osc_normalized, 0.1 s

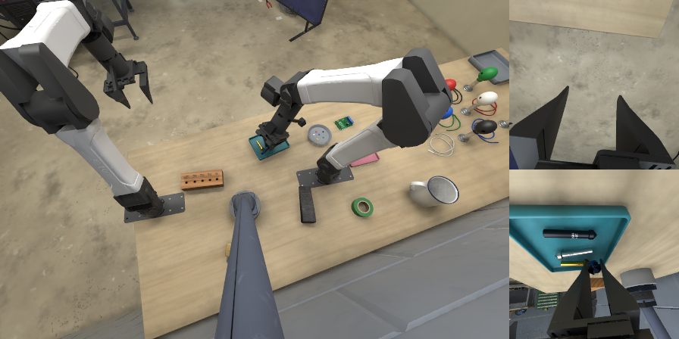R 198 -126 28, -29 50 -81, -87 -50 0, 19. L 397 293 123, -1 -5 -100, -4 100 -5, 75. Camera -105 -11 619, 36 -7 -93, -19 -98 0

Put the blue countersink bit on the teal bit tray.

[0.001, 0.000, -0.024, 0.000, 0.000, 0.000, 0.77, 0.000, 0.000, 0.000, 0.000, 0.000, 0.000, -1.00]
